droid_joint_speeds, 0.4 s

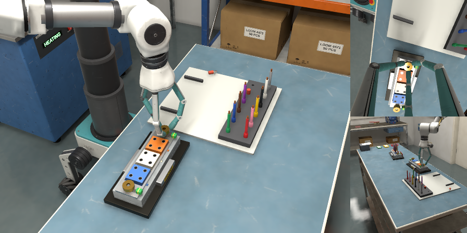R joints 45 62 -72 111 61 -75 62, 486 -334 73, 4 1 -100, 97 -22 4, 21, tips 0 -18 199, 14 8 200, -15 9 199. Torso joints 512. Base. Camera 868 -935 754, -37 64 -67, 89 46 -5

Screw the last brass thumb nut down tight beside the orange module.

[-0.16, -0.11, 0.23, -0.05, -0.07, -0.22, 2.10, 0.96, 0.000, 0.000, 0.000, 0.001, 0.002, 0.000, 0.000, 0.000, 0.000, 0.003, 0.000, 0.000, 0.000]
